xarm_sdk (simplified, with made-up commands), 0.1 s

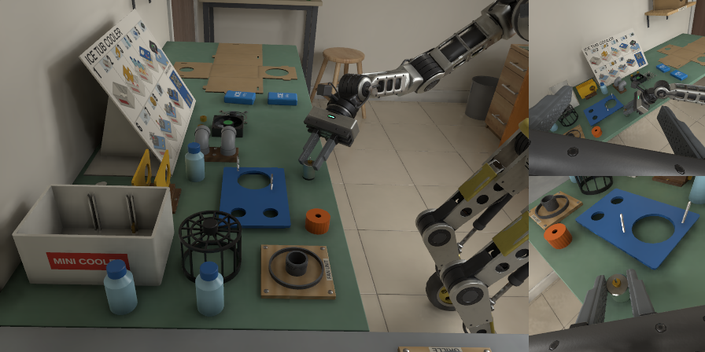R 611 151 41, 50 64 -59, 79 -61 1, 26. L 324 273 410, 86 -41 -29, -50 -75 -43, 110. Base. Camera 729 963 518, -2 -84 -54, -100 0 4
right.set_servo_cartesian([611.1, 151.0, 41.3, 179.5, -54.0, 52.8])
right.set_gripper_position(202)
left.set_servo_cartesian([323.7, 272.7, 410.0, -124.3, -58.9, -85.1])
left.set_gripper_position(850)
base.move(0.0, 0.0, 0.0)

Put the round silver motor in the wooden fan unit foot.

right.set_servo_cartesian([611.1, 151.0, 46.8, 179.5, -53.9, 52.6])
right.set_gripper_position(0)
